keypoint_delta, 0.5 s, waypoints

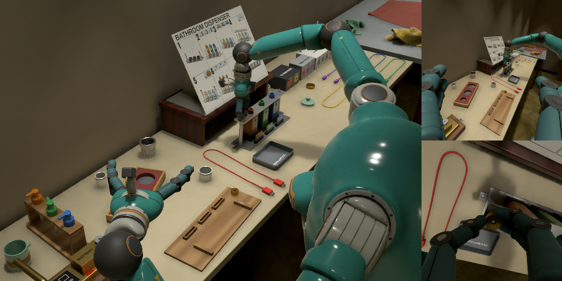R 110 840 1467, 0 100 1, 24 -1 97, 14, tips 0 -16 145, 12 14 146, -12 17 147. L -115 547 737, 9 7 99, 100 -5 -8, 126, tips 0 75 145, 12 -74 147, -12 -74 147. Base. Camera 969, 0 54 84, 100 0 0

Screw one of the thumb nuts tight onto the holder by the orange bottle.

R499499501490500530513500470t500523488i500482492m500480492 L500500500 B500500500
